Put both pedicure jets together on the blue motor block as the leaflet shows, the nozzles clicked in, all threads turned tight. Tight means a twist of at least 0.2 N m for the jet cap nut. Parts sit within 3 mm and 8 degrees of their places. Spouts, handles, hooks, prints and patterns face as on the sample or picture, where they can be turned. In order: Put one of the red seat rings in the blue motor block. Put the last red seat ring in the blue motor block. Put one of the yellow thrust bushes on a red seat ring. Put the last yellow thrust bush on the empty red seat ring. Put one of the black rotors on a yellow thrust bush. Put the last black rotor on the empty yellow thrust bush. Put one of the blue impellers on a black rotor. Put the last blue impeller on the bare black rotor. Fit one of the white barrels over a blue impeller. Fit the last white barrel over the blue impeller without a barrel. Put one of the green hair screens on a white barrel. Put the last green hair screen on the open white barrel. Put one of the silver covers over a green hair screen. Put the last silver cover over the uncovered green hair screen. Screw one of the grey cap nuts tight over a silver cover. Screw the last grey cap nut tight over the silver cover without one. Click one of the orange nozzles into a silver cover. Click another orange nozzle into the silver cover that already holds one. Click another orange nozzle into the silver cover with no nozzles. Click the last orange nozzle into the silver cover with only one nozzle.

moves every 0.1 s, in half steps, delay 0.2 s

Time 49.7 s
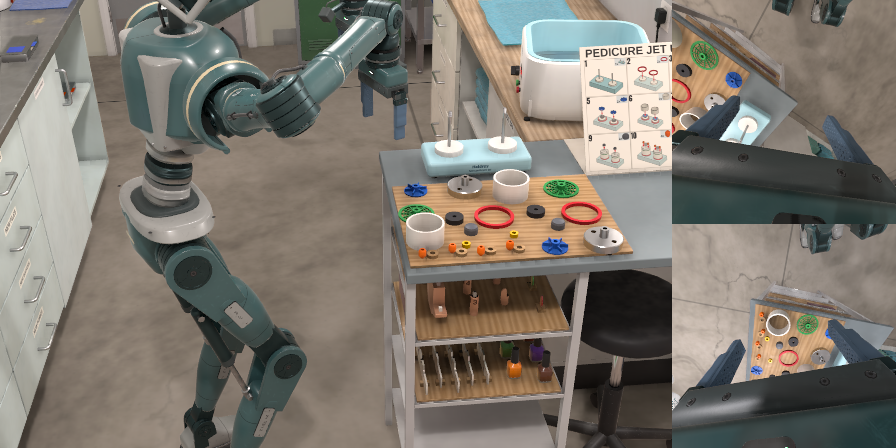C532 R516687638501600500452501588110e475647577 L503689719500600500452500588110e455652773

hold
B501499498
B502496493
B503492487
B505488479
B507484472
B509480466
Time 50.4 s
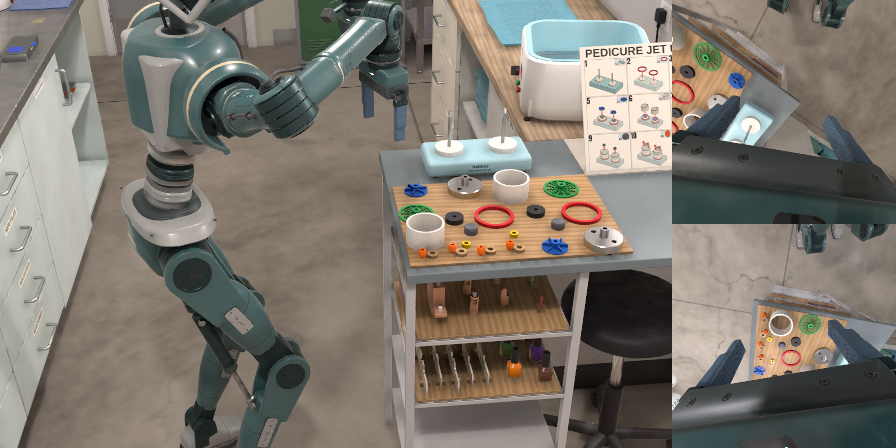C532 R516687636501600500454501589110e474647574 L505689717500600500453500589110e458652771

B511476461
B512473455
B512470450
B513468445
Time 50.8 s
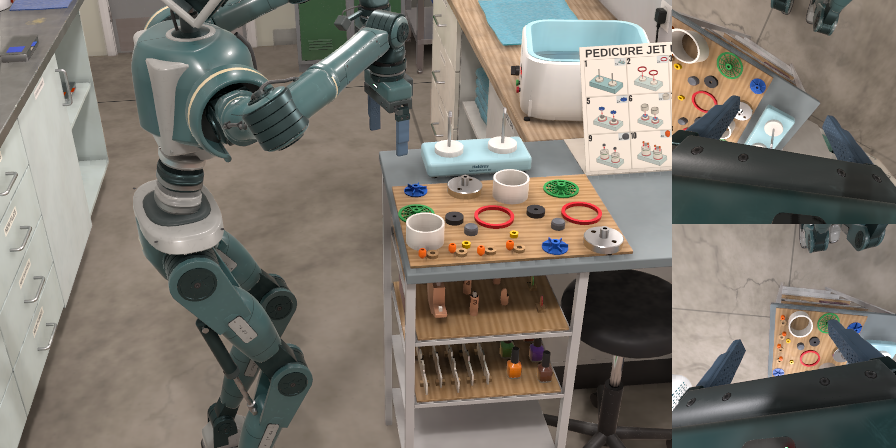C532 R518687617501600500464501593110e468647558 L516689698500600500464500593110e478652756

B514465442
B515463438
B516462437
B516461434
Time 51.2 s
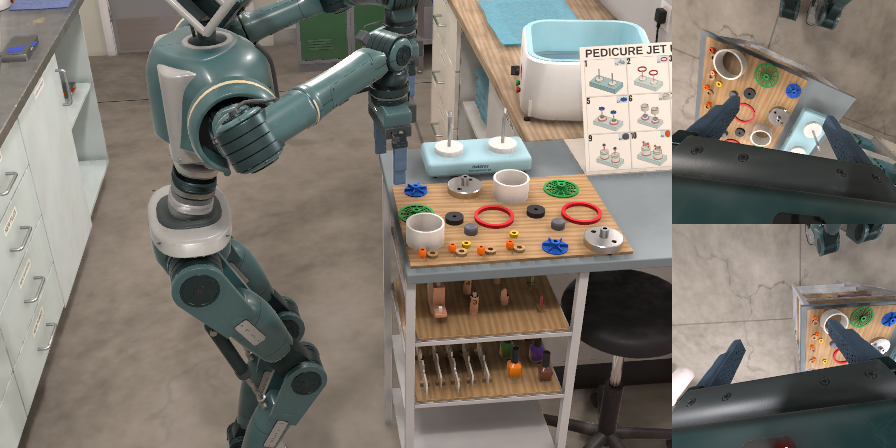C532 R517687589501600499480501598110e458647539 L528689670500600500480500598110e501652732

B516460432
B516459431
B517460432
B516461435
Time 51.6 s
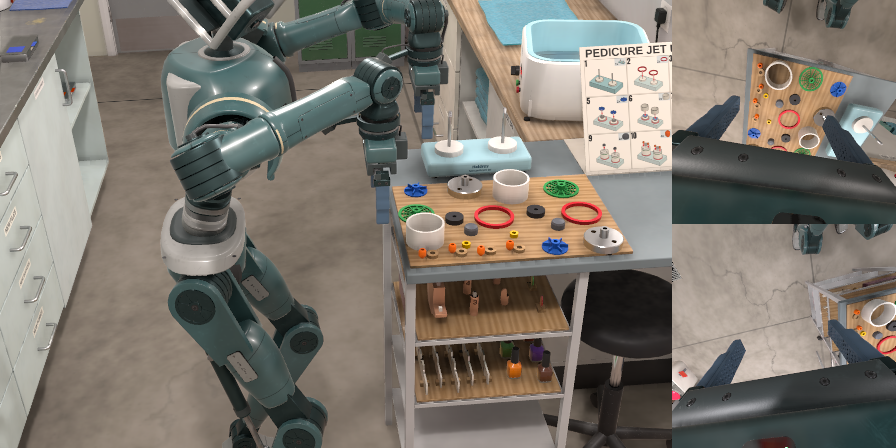C532 R509687556501600499500501600110e441647519 L537689634500600500499500600110e522652700

B515462437
B515463438
B514465442
B514467445
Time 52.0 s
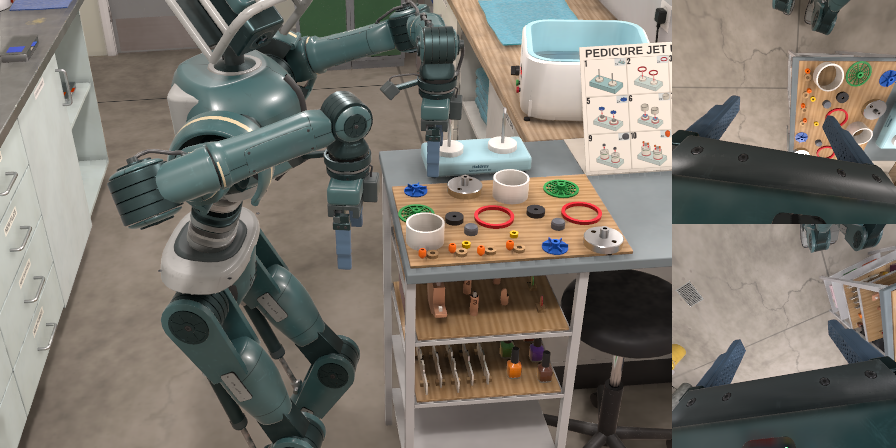C532 R495687527501600499519501598110e422647503 L537689597500600500519500598110e536652665

B513471450
B511474455
B510477460
B509480466
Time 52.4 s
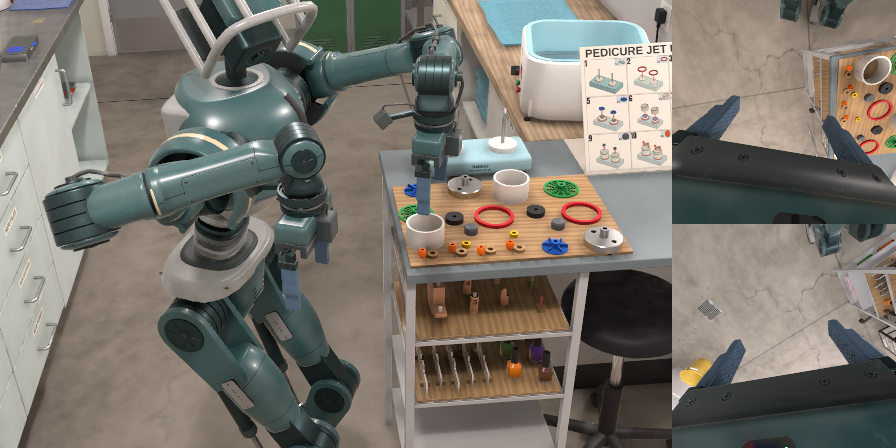C532 R480687504501600499535501594110e405647494 L533689567500600500534500594110e542652636

B507483472
B505487479
B504492486
B502496493
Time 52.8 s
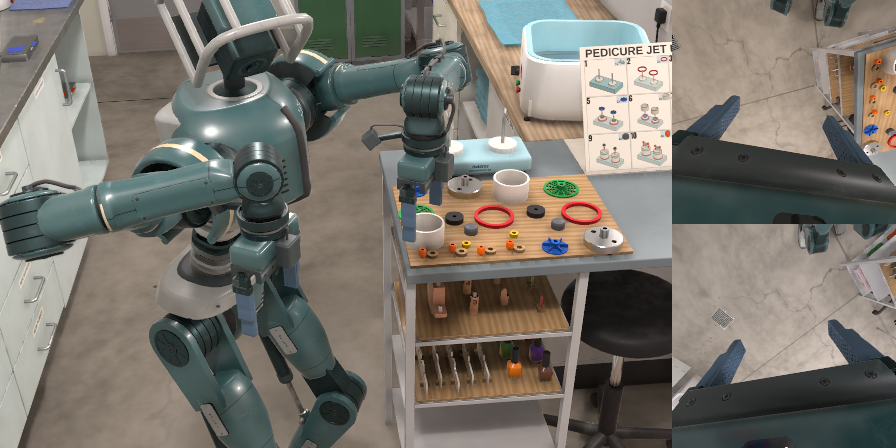C532 R469687492500600499543501590110e394647489 L528689550500600500543500590110e543652620

hold
hold
hold
hold
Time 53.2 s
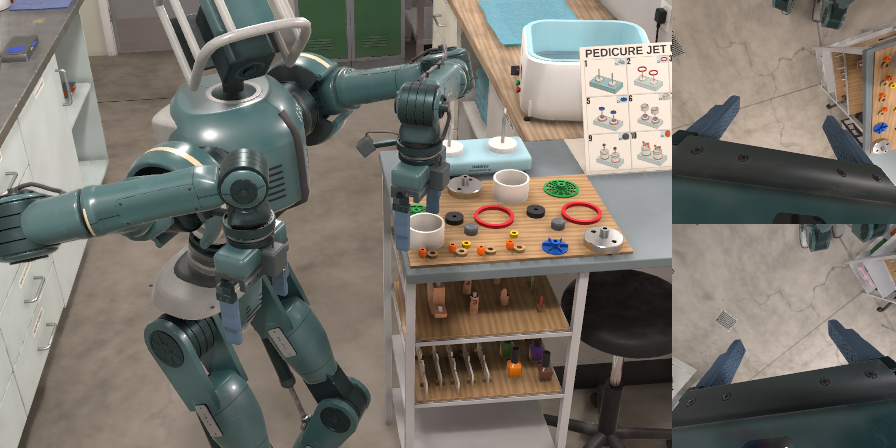C532 R467687490500600499545501589110e393647489 L526689547500600500545500589110e543652617

L502502503
L509506523501502502500e512498523
L519512547502502503486e520490548
L530518571503506505500e531498573
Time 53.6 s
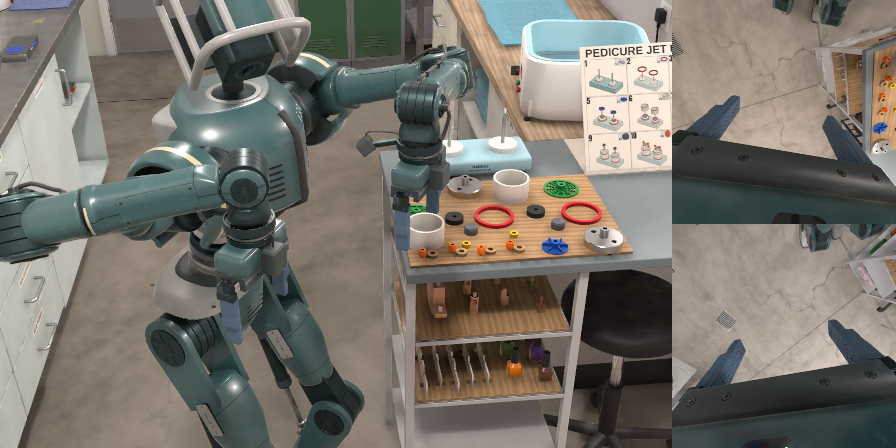C532 R467687490500600499545501589110e393647489 L527689547500600500545500589110e544652619

L537522590504508507500e536514586
L539524598505510509500e535526591
L539524598505510509500e529530593
L539526598505510509500e522530592
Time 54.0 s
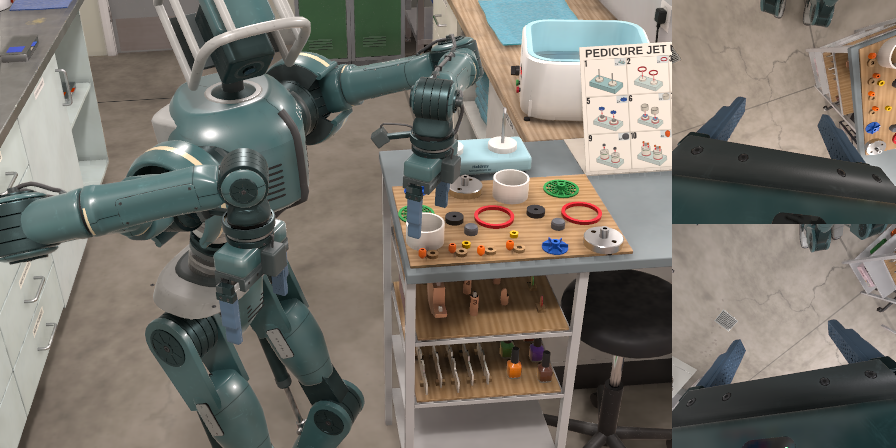C532 R467687490500600499545501589110e393647489 L533693563496600502549500587096e551654636

L542526599505510509500e511514594
L541526597505508509500e502504595
L541524597507508507500e497510591
L539524598507510507500e495520583
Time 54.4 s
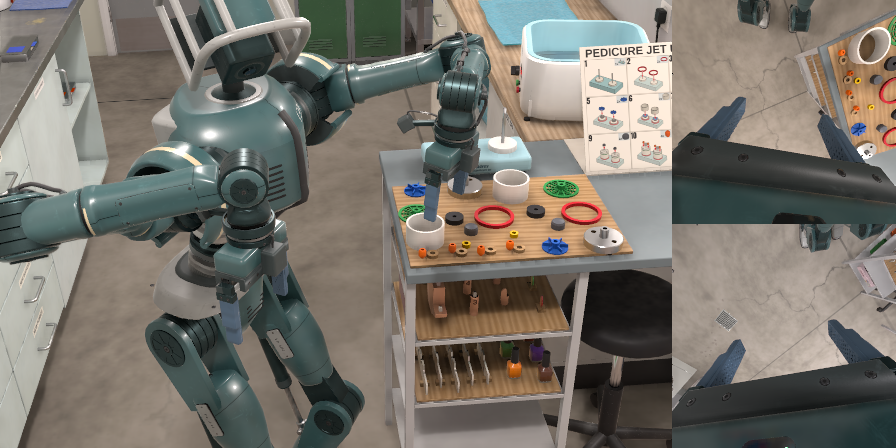C532 R467687490500600499545501589110e393647489 L541698582491599505554501584096e555658651

L540524595507510507500e492526578
L540524595507510507500e486522577
L539524598507510507500e478506575
L539524598507508507500e474502572
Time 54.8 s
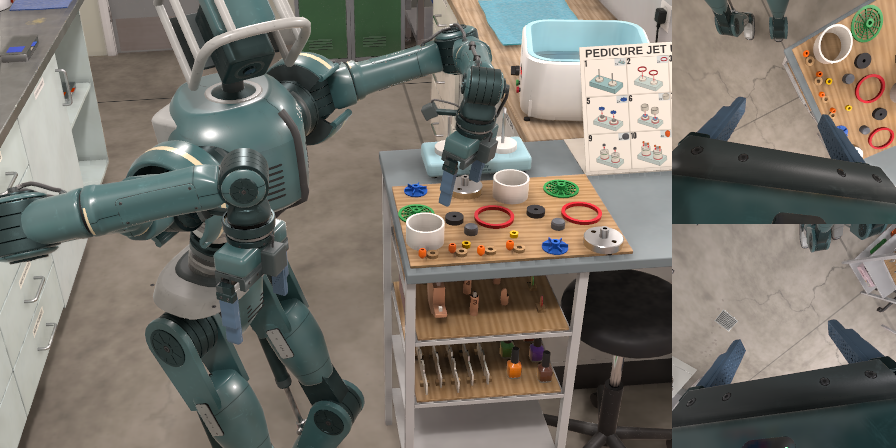C532 R467687490500600499545501589110e393647489 L551704605485598511561500579096e553663674

L541524597507508507500
L543524596507510507500
L541526597507510507500
L540528595508510505500
